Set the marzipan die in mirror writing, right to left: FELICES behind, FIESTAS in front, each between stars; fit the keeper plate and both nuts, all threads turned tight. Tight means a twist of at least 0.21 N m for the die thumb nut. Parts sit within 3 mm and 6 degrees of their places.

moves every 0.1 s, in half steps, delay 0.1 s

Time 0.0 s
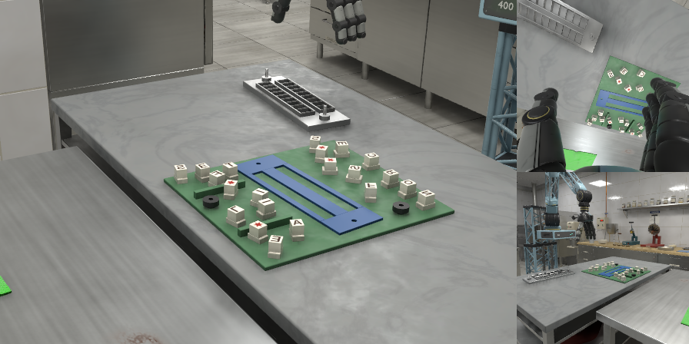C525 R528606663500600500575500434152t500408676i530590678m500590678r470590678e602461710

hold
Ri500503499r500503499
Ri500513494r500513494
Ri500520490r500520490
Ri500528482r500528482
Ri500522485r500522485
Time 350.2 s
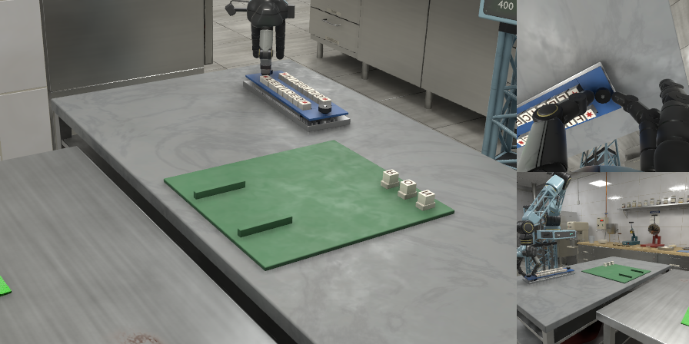C525 R506658756500600500487500599030t500473675i530608670m500526678r470606671e560503700

R500500500498404500500t500499501i500506496r500507496
R501500502500404500500
R500498500500402502500i500505496r500505496
R502500499500398502500i500505496r500508493
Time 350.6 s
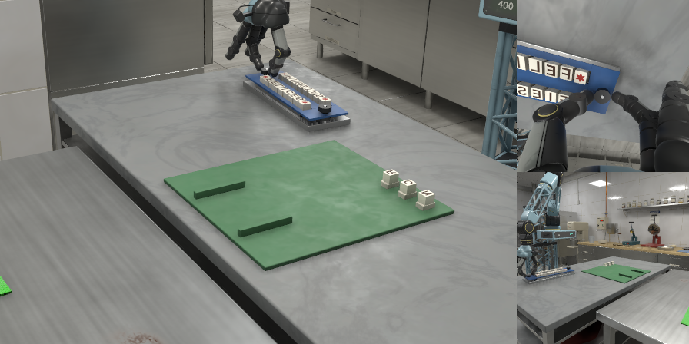C525 R506658755500600500424500565031t500472676i530611668m500526678r470610669e562498711

R502500500500396500500
R500500502500396500500r500508494e508488550
R498498500498394500500i500505496r500508493
R500498500498394500500
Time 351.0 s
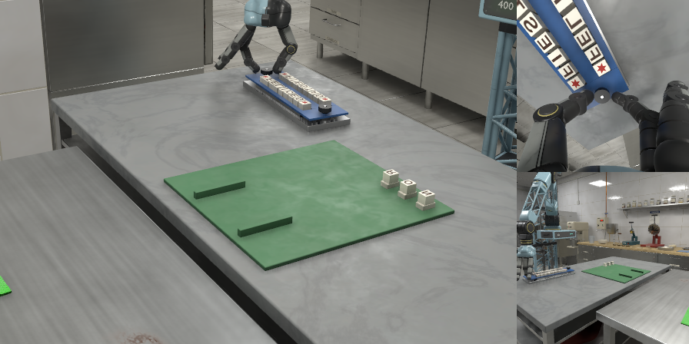C525 R506659755500600500400500491031t500472676i530613667m500526678r470616664e564495723

R501500502500394500500r500508493
R502502500500394500500i500505496r500509492
R500506498500394502500i500505496
R500508500500404502500i500505496r500505496
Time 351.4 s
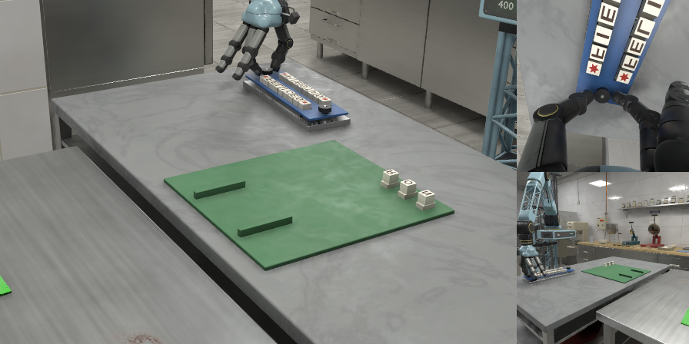C525 R506659756500600500438500422031t500472676i530616664m500526678r470621660e566493735

R501506502500442500500i500505496r500504496
R500504500t500499500i500505496r500503497
Ri500505496r500501499
hold
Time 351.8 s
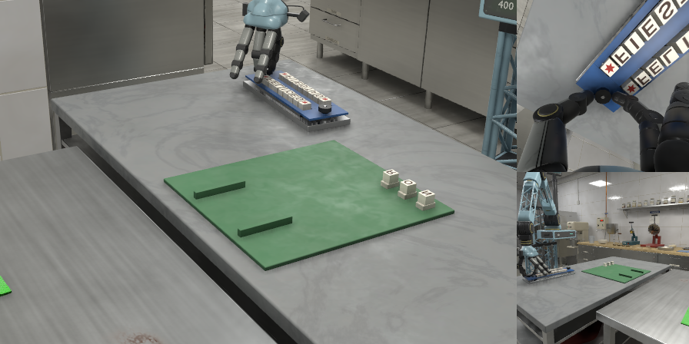C525 R506660756500600500460501408031t500472676i530622660m500526678r470625657e567493739

Rt500501500i500503497m500499500
Rt500504500m500496500
R500502500
Rt500504500m500496500
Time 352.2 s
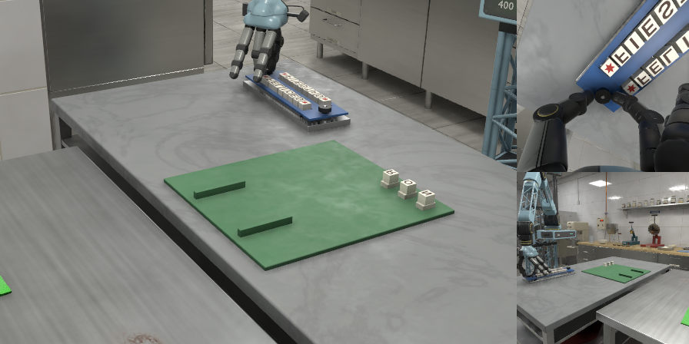C525 R506660756500600500460501408026t500474676i530624657m500524678r470624657e567493739

Rt500504500m500501500
Rt500504499i500499501m500492498r500499501
Rt500514495i500494505m500477491r500495504
Rt500522491i500493506m500464483r500493506
Rt500524490i500492506m500463482r500493506
Rt500524490i500492506m500463482r500492506
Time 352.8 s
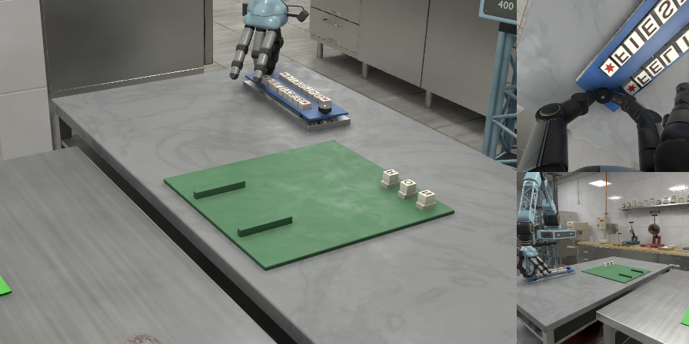C525 R506660756500600500460501408022t500476675i530619661m500521677r470619661e567493738

R500502500498512500500i500492506r500492506
R500502498498552500500i500492505r500492506
R500502498500594500500i500492505m500464482r500492505
R500502498500614500500i500492505r500492505e485506436
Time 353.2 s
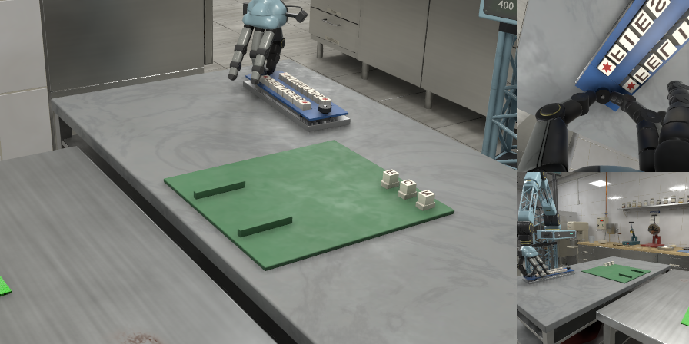C525 R506660756501600500438500422021t500477675i530610668m500521677r470611668e566494734

R500502498500616500500i500492505r500495503
R499502498500614500500i500492505r500494503
R499502498500612500500i500493504
R499502498500608500500
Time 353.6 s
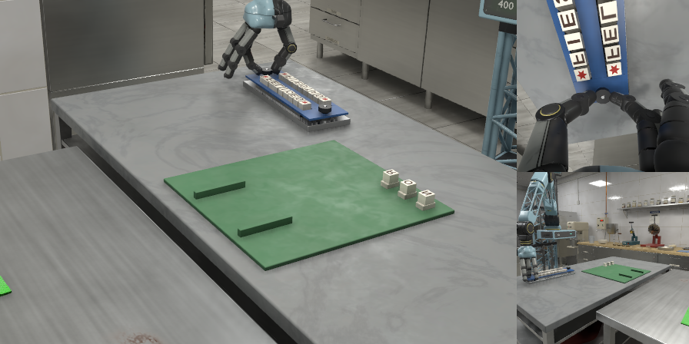C525 R507660756501600500400501495021t500477675i530600674m500521677r470603673e563496721

R499502498500606500500r500496502
R499502498500604500500r500496502
R499502498500602500500
R497502497502594500500
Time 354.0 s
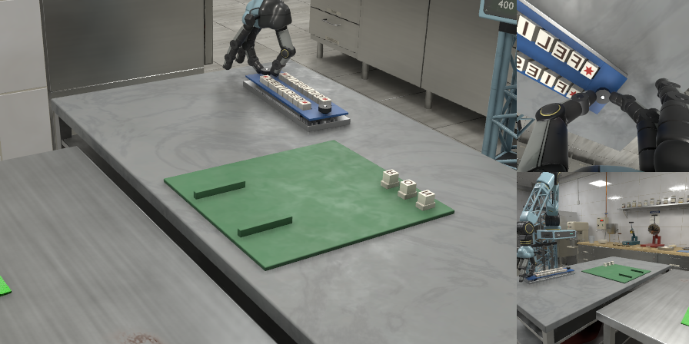C525 R507660756501600499426501567021t500477675i530598676m500521677r470598675e561499710

R497502497502580500500i500499500r500498501
R497502497500570500500
R497502497500566500500e494520459
R499502498502566500500i500498501r500499500
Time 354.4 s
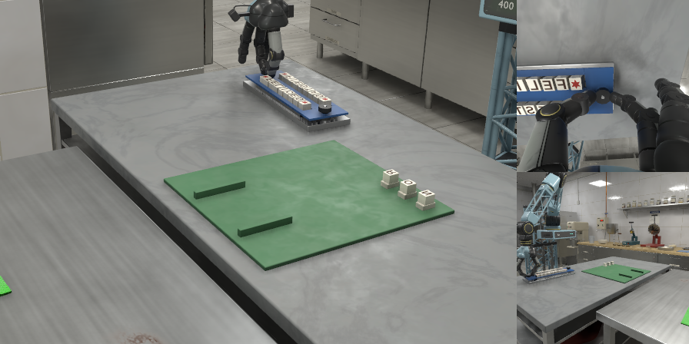C525 R507660756501600499474501597021t500477675i530596676m500521677r470596676e559503701

R499502498502566500500
R499502498500558500500
R500502498500540500500
R500502498500528500500
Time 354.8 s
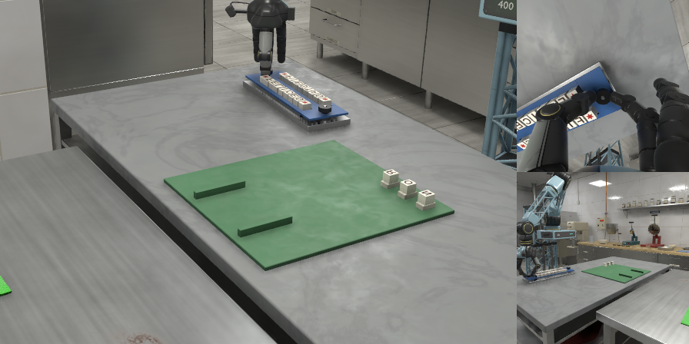C525 R506659756500600500516500599022t500477675i530595677m500522677r470595676e558506696

R500502498500526500500
R500500500500492500500
hold
hold
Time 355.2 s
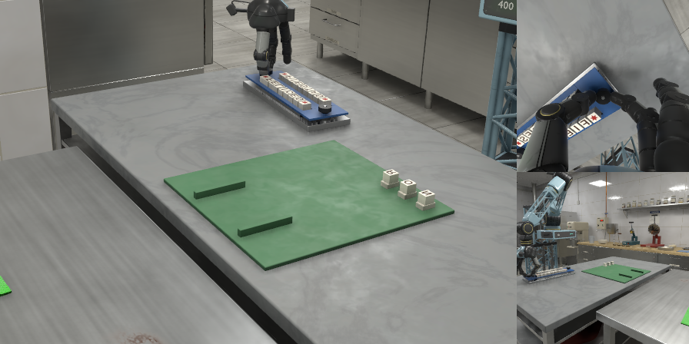C525 R506659756500600500517500598021t500477675i530594677m500521677r470595676e558506696

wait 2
R500498500t500512496m500480493
Rt500501500m500499500
Rt500499500m500501500
hold
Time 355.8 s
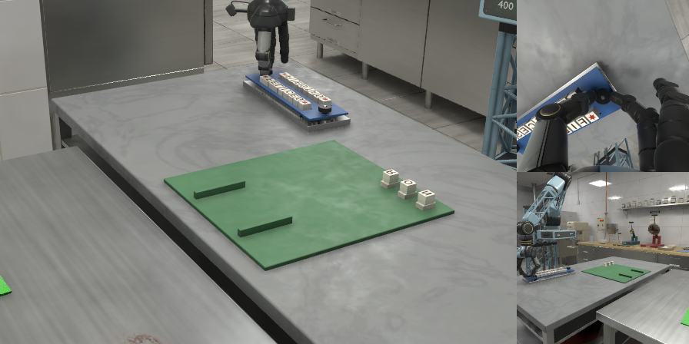C525 R506659756500600500518500598026t500475676i530594677m500524678r470595676e559505696

Rt500499499m500500499
R500498500
R500496500
R500490500
R500480500
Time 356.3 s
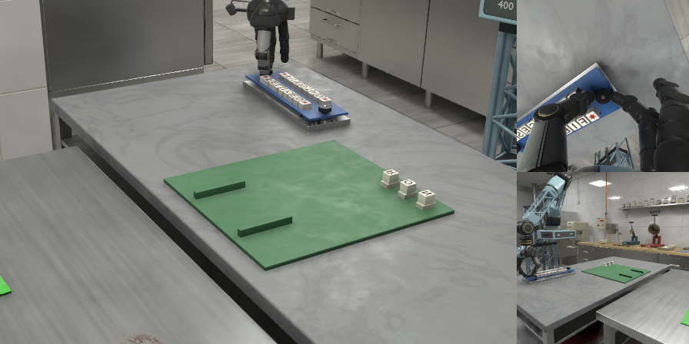C525 R506658756500600500518500598027t500474675i530594677m500524678r470595676e559505696

R500468500
R500458500i500510495m500501500r500510495
R500456500t500499501i500517491r500519490
R502472500i500521487m500501501r500520488
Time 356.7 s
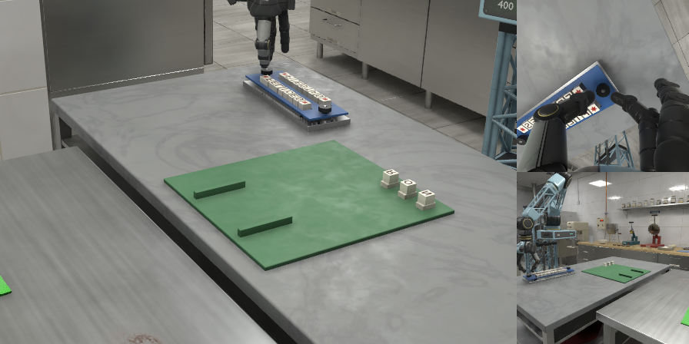C525 R506650756500600500518500598027t500474675i530603673m500524677r470604672e562500695

R500490500i500519487r500516489
Rt500499501i500513490r500507495
Ri500509493r500506495
R500498498t500498500i500505496m500502500r500505496
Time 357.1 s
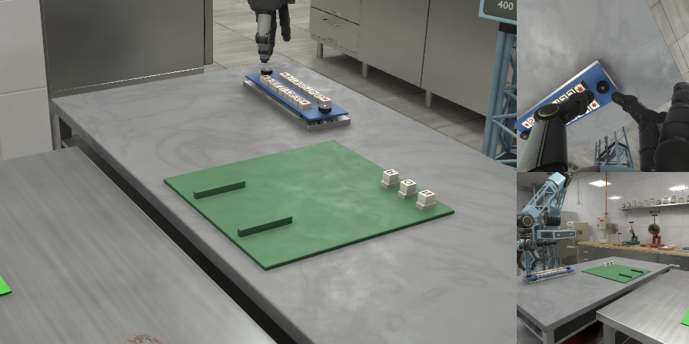C525 R506649756500600500518500598029t500473676i530621660m500525678r470617663e563499694

R500486500t500495500m500505500r500507494
R500468498500496500500t500491500i500501499m500509500
R507440487500484500500t500489500m500511500
R515420475500472500500t500488500m500511500r500502498
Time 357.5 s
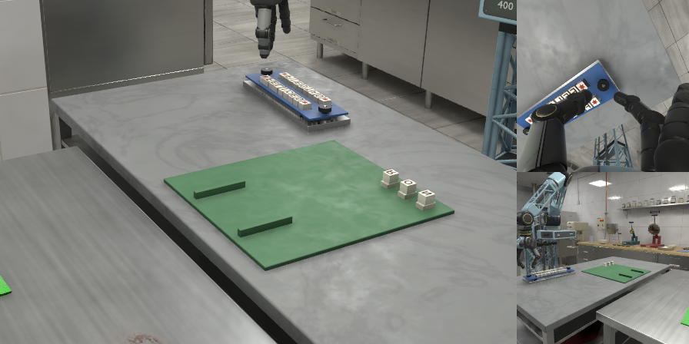C525 R507642754500600500513500599044t500466676i530623658m500533678r470624658e567495693

R524418454500462500500t500489500i500502498m500510500
R533432436500456498500e566440469
R538448423500456498500r500502498
R539458419500456498500
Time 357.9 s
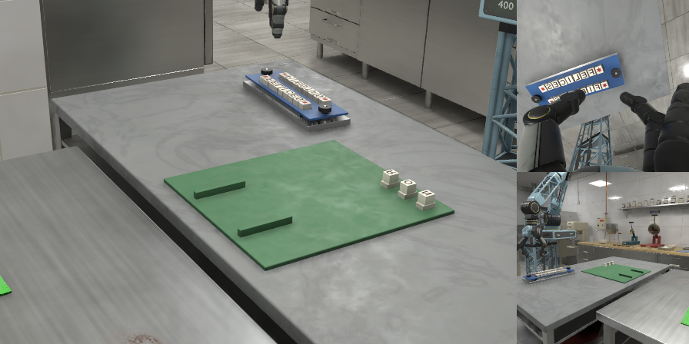C525 R513627742500600500483500599063t500456676i530623659m500542678r470623659e581481688

R540462425500462498500
R535466435500468498500i500503497
R526474447500478500500
R518482461498486500500
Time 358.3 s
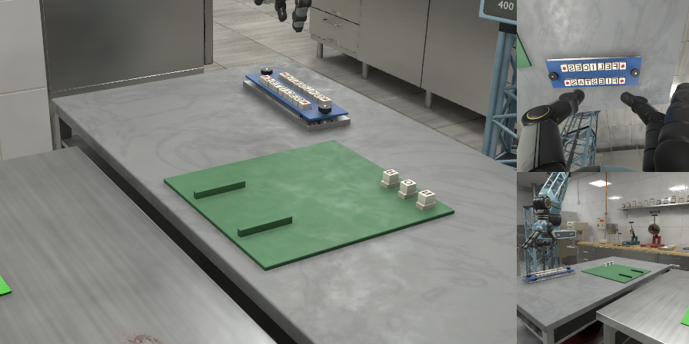C525 R520620728499600501460499592064t500455676i530623659m500542678r470623659e594471685

R512490478499492498500
R505494487
hold
hold
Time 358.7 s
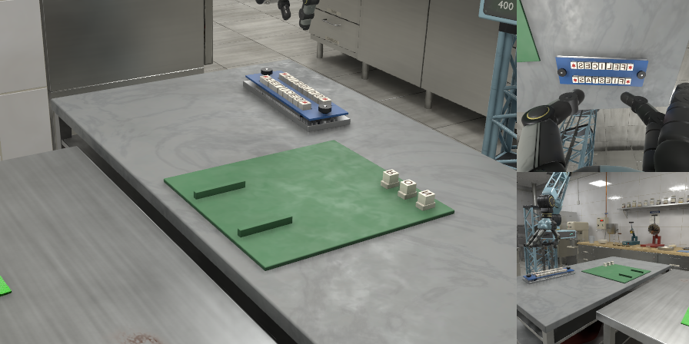C525 R522618724500600500456500590064t500455676i530622659m500542678r470623659e596470684

R501500502500498500500
hold
R500500500500500500500
hold
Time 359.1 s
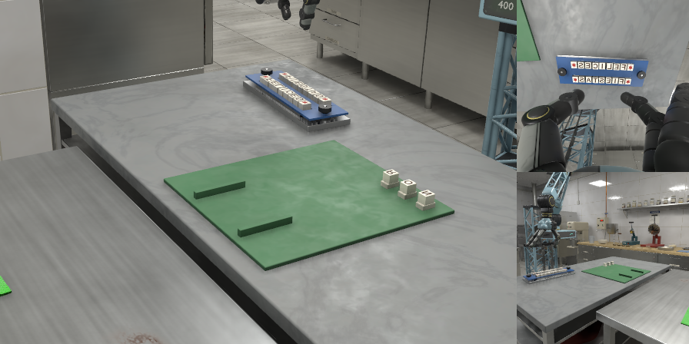C525 R522618724500600500456500590064t500455676i530622659m500542678r470623659e596470684

R500500500
hold
hold
hold
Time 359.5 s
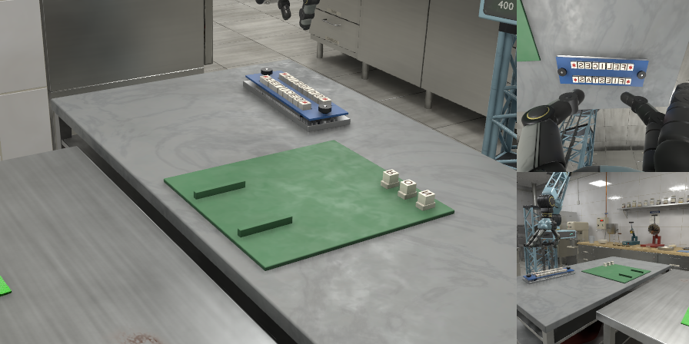C525 R522618724500600500456500590064t500455676i530622659m500542678r470623659e596470684

hold
hold
hold
hold
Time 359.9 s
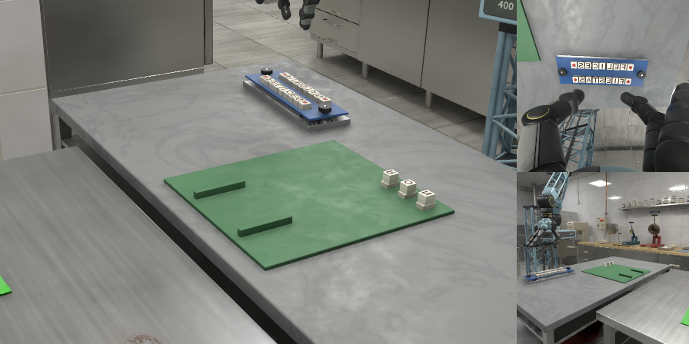C525 R522618724500600500456500590064t500455676i530622659m500542678r470623659e596470684

done
